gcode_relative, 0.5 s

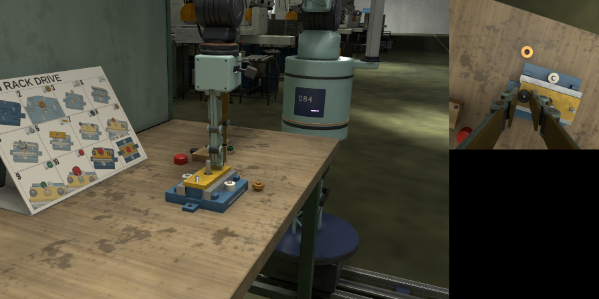R 964 -26 84, 0 0 -100, 99 16 0, 26. Base. Camera 1849 387 401, -87 -39 -30, -41 91 1

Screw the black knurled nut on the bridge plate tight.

G91 G1 X0.4 Y0.3 Z-0.2 A-0.1 B0.0 C-43.6 S15.6
